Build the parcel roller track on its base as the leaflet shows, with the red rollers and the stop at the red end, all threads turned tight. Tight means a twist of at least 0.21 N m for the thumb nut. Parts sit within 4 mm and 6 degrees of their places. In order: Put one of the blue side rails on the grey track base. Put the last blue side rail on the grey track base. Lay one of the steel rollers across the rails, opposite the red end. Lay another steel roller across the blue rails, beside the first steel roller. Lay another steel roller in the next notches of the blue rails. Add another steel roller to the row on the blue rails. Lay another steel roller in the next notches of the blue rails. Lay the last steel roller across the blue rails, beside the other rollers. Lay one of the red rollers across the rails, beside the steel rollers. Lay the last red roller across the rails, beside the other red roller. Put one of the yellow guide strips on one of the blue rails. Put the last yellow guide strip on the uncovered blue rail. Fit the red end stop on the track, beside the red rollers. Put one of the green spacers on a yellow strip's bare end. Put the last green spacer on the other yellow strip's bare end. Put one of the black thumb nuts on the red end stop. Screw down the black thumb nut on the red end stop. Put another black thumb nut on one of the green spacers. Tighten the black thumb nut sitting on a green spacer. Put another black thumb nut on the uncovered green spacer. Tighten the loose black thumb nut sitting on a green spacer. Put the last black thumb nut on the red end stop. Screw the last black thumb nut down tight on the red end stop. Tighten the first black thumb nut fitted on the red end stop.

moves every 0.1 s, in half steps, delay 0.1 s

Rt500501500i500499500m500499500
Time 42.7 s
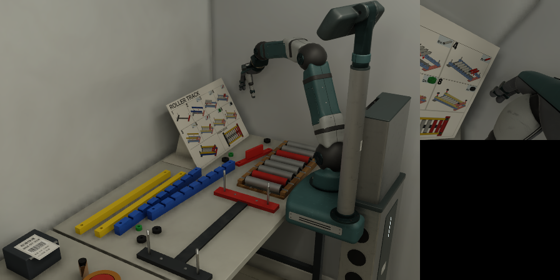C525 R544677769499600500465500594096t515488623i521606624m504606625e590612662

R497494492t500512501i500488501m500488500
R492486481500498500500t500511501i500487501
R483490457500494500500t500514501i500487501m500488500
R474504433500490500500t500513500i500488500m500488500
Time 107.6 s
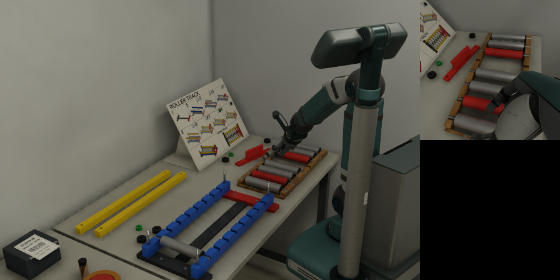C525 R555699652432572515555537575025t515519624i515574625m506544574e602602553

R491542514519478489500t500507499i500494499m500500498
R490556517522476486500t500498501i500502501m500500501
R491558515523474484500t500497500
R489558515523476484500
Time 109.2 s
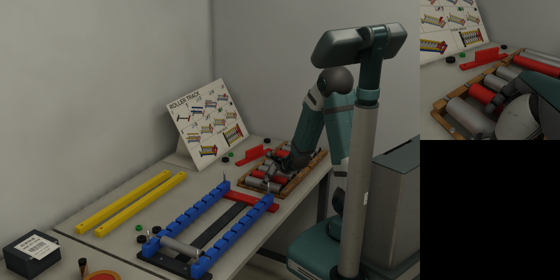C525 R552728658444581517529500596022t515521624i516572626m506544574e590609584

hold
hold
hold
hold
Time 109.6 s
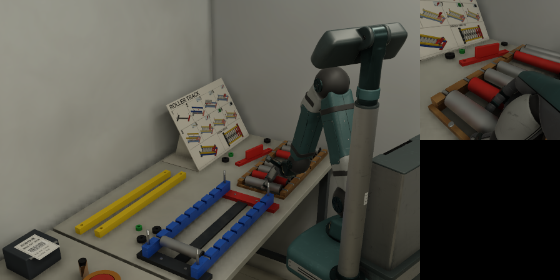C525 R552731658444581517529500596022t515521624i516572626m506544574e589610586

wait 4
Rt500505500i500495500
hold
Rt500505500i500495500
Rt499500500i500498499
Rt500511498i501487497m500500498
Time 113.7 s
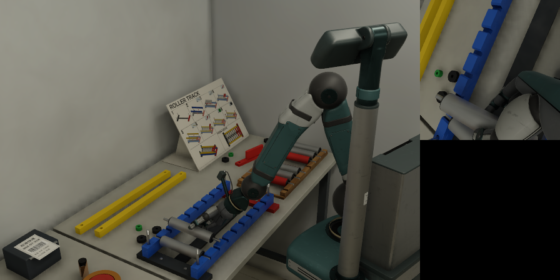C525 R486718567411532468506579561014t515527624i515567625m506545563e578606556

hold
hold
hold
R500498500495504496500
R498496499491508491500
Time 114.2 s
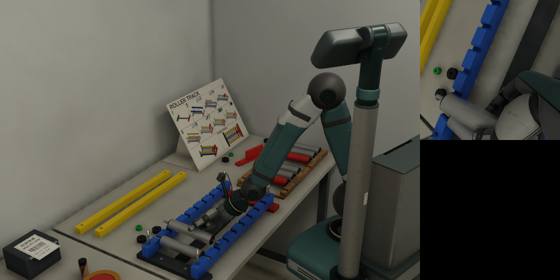C525 R486719566411532467506579561014t515527624i515567625m506545563e578606556

R498494499490508489500
R498494499490508489500
R500496500494506493500
hold
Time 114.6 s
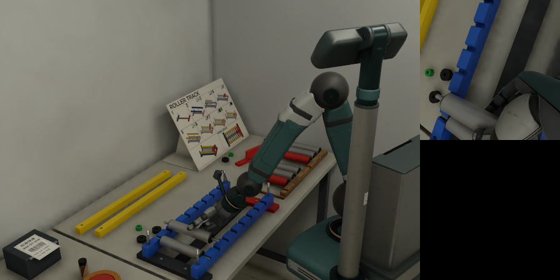C525 R485718566412537470516582554014t515527624i515567625m506545563e580605556

hold
R500506500
R499510502499502502500
R501510503
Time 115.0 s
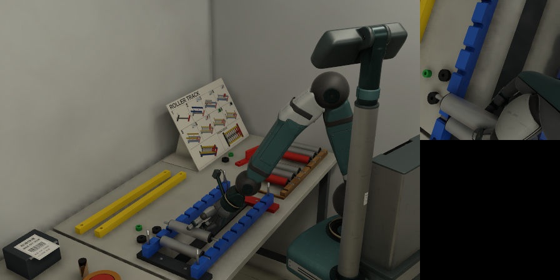C525 R485718566412537471517583554014t515527624i515567625m506545563e579605556

R502510501
R503510499
R504510497
R503512499
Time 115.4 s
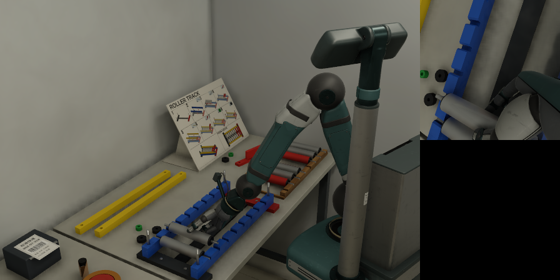C525 R485721567411537471517583553014t515527624i515567625m506545563e577606556

R500516500
R499518502
R500514500
R500510500
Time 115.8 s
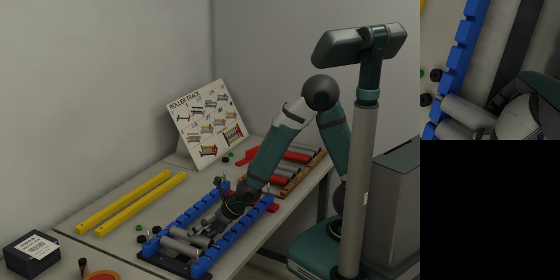C525 R485724566411536471517583553014t515527624i515567625m506545563e573607557

R500508500
hold
hold
Rt502522493i503478492
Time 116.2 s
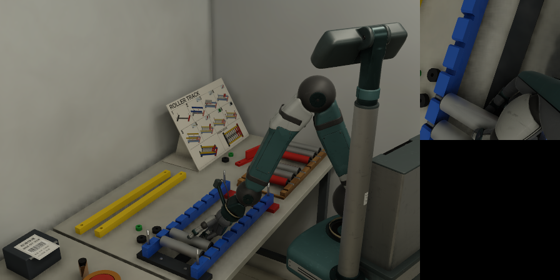C525 R485726566411536471517583553015t515526624i515568625m506545563e572608557

Rt501508498i501492498
Rt500499500i500501500
Rt500497500i500503500
Rt500495500i500505500
Rt500494500i500506500m500499505
Ri500504500m500499506
Rm500501507
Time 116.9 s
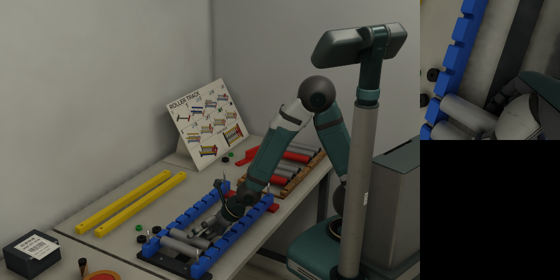C525 R485726566411536471517583553023t515520624i515574625m506544565e572608557

R501498503t500499500m500500506
R512488517503500499500m500500505
R521478534505502498500m500499504
R529478560510504498500
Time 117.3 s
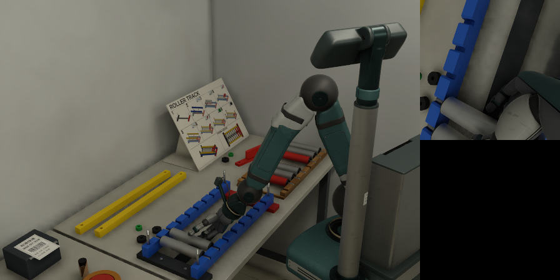C525 R487724569411537472518582554025t515519624i515574625m506544572e573607557

R532484582512506497500
R532490592514508498500
R533494598514510498500
R535496603513510495500
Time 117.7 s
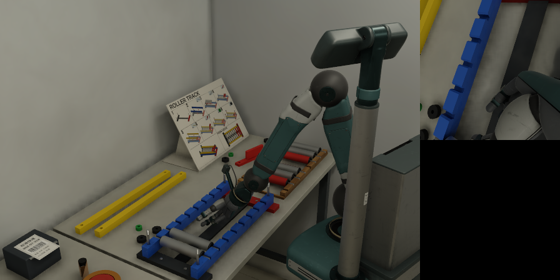C525 R494721586411541480522576561025t515519624i515575625m506543574e580605560

R539496605514510493500
R545496605514510493500
R551496604514512493500
R553496603514510493500
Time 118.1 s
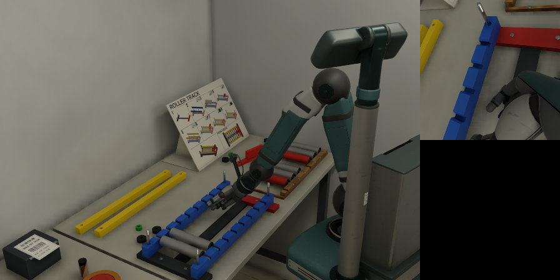C525 R503721608412547491530569566025t515519624i515575625m506543574e583605564

R553496594514510493500
R538498560509506495500
R517498526
hold
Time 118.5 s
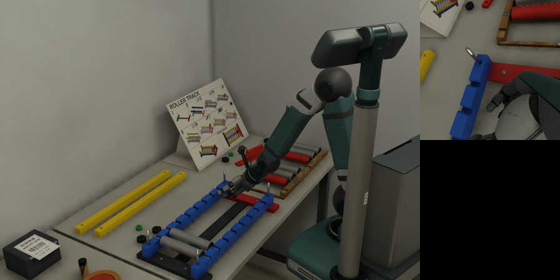C525 R511720623414551499536562570025t515519624i515575625m506543574e585605567

R503500504
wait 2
Rt500500501i500501501m500500501
Rt500493502i501509502m499501512
Rt500482501i504520501m498510532
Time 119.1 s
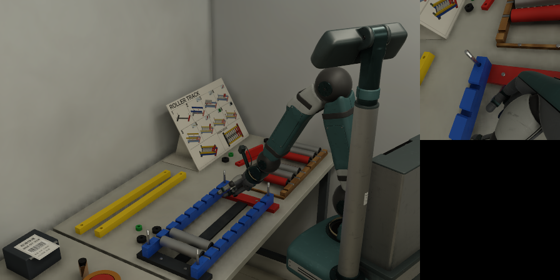C525 R512720623414551500536562570026t515519624i515575625m506543574e585605567

Rt500476500i505523499m499538547
Rt500477498i506522497m500559538
Rt500484497i506513497m502553519
Rm502527503
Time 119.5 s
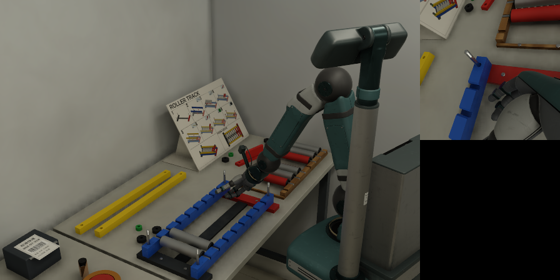C525 R512720623414551500536562570077t515495625i520599626m505575622e585605567

Rm501511500
Ri500501500m500504500
hold
Rt500504501i500497501m500498499
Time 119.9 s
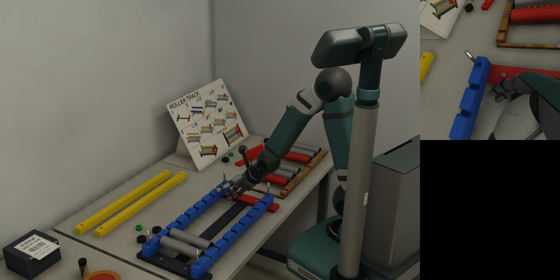C525 R512720623414551500536562570096t515488623i524606624m506605626e585605567

R506492507501500498500t500517502i500483502m500489500
R516482518503502499500i500484501m500488500
R532480540506504496500t500513500i500488500m500487500
R547490560508506493500t500510500i500490500m500488500
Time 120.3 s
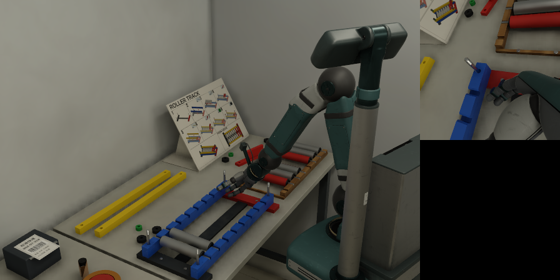C525 R514718626414552502538560570075t515502625i524590626m506595625e587605566

R558496574511508492500t500511500i500488500m500488500
R564500579511508490500t500513500i500488500m500488500
R567500583510508487500t500510500i500495500m500488500
R569502583510506487500t500505500i500499500m500497500
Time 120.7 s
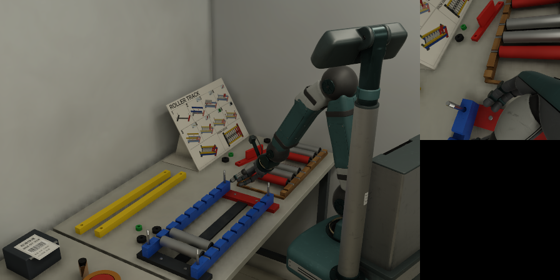C525 R526717642419557510545552572049t515515625i524578626m506581625e589605569

R570502586510506487500t500498500i500499500m500499500
R572502587510506487500t500503499i500496499m500497499
R573502585509506486500t501514497i499491499m500491498
R573502585509504486500t500502500i500499500m500499500
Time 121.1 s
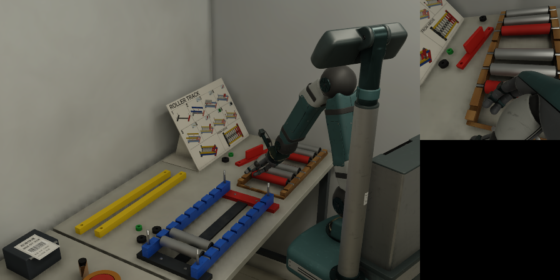C525 R541718660425564518553542574042t515518624i524575625m506576625e590606575

R572502587508502484500i500501501m500500501
R572502587508502484500
R572502587507502486500
R571502584507500486500
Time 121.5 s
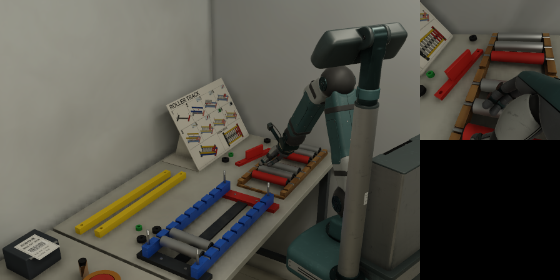C525 R556718679433571522559531575040t515520624i524575626m506574625e592609584

R571502584505500485500
R571500584505498485500
R571500584506498483500
R571502584506496483500
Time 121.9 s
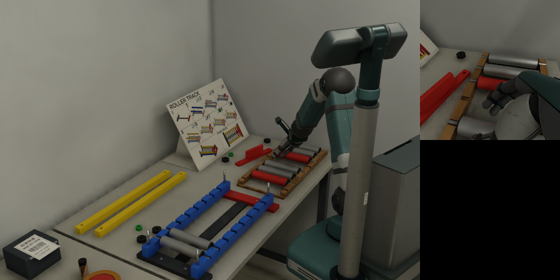C525 R571719697442578524561522576040t515519625i524575626m506574625e595613594

R571502584505496485500
R571502584503496484500
R569502583503494484500
R567502583503494484500
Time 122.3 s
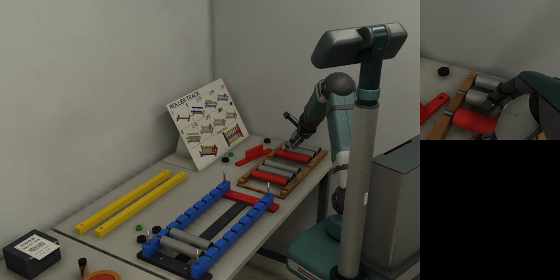C525 R586719715451584524560512579040t515519625i524575626m506574625e599621605

R563504578503494484500
R562504574503494484500
R552508562503494488500
R538510547502496490500
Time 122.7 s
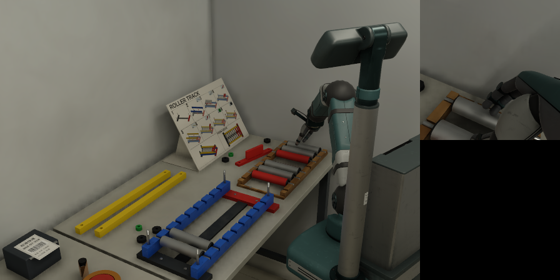C525 R600720732460589523557504582040t515519625i524575626m506574625e604631616

R523508526
hold
hold
hold
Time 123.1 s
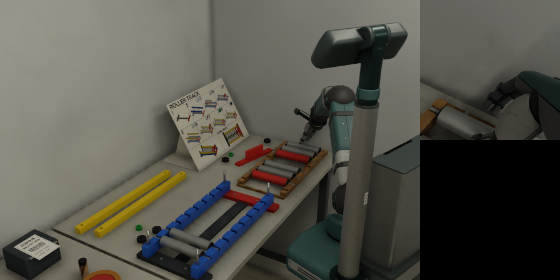C525 R604722737463590523556502583040t515519625i524575626m506574625e606636620

R501518498
R502536496
R501540498
R501536498
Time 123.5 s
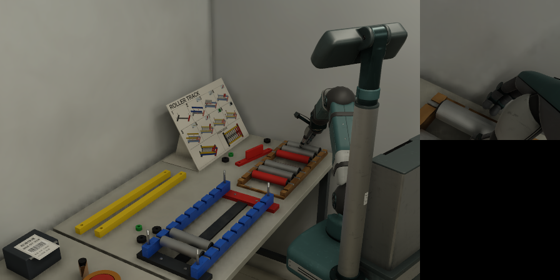C525 R604727737463590523556502583040t515519625i524575626m506574625e606637621

R500522500
hold
R498502499m500501500
hold
Rt500506500i500493499m500496500
hold
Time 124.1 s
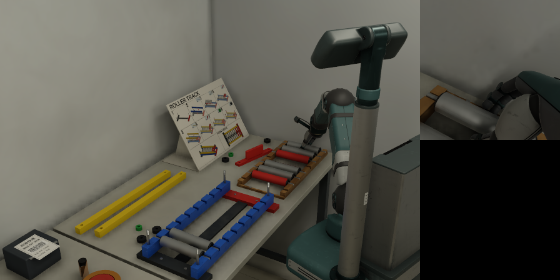C525 R604731736463590523556502583040t515519625i524575626m506574625e606639623

Ri500494500
Rt500505500i500501500m500495500
Rt500502500
Rt500501500i500499500m501500500
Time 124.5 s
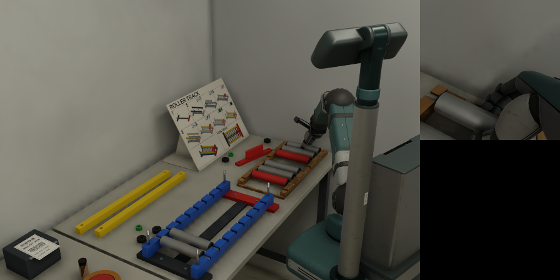C525 R604731736463590523556502583030t515525625i524569626m506570625e606639623

Rt501511497i500493499m500496498
Rt502523493i499487497m499490496
R500496500t503531488i498484495m499485494
R500476500t503529489
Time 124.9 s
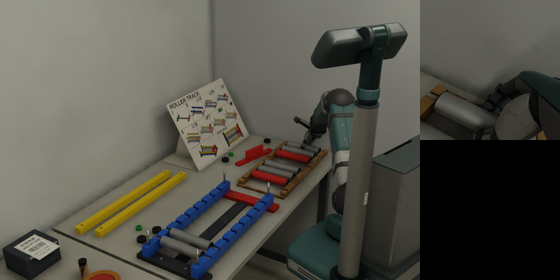C525 R604731736463590523556502583027t515527624i524568625m507569625e606640623

R498452495t503529489i498484495
R486432478498502504500
R471426458498504508500
R457438436497506512500
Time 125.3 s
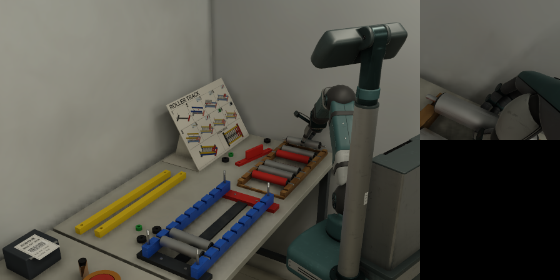C525 R603722734462589523556503582025t515528624i524568625m507568625e605634619

R449454421494508513500
R443470415493508514500
R438480411492508516500
R436486410492506516500
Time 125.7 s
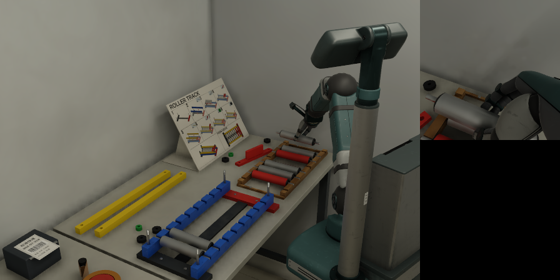C525 R592712719454586523560511579025t515528624i524568625m507568625e602621605

R438488411492506516500
R436490410491506515500
R437490408491504515500
R437490408491504514500
